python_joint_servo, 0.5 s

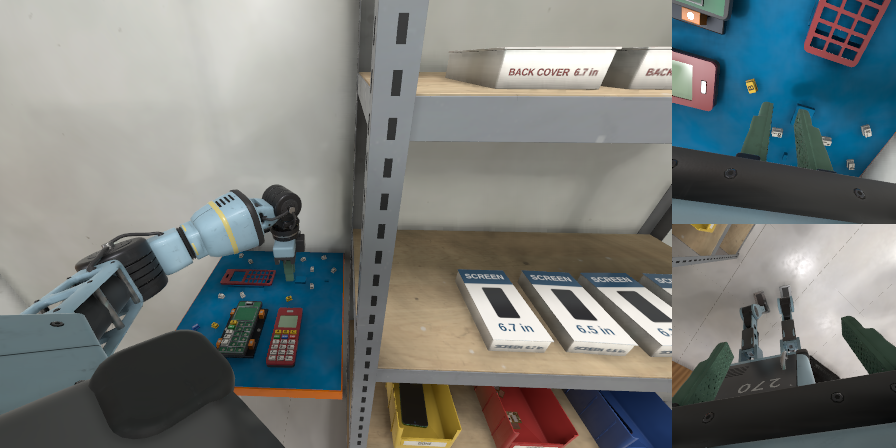R joints 120 31 -52 129 -52 115 -70, 263 -141 358, 0 0 -100, 0 -100 0, 110. L joints 69 62 -45 82 -109 95 -37, 500 497 60, 0 -1 -100, 75 66 0, 23. Torso joints 459. Base. Head 39 32. Camera 151 57 548, 66 54 -52, 63 -78 0
right.servo_j([2.100, 0.536, -0.911, 2.256, -0.916, 2.014, -1.215])
right.gripper.move(0.110)
left.servo_j([1.213, 1.075, -0.779, 1.431, -1.898, 1.663, -0.638])
left.gripper.move(0.023)
torso.move(0.459)
base.move(0.000, 0.000, 0.000)
head.move(0.681, 0.550)

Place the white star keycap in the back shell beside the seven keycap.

right.servo_j([2.102, 0.535, -0.910, 2.257, -0.914, 2.013, -1.214])
left.servo_j([1.430, 0.778, -0.862, 0.873, -2.062, 1.595, -0.854])
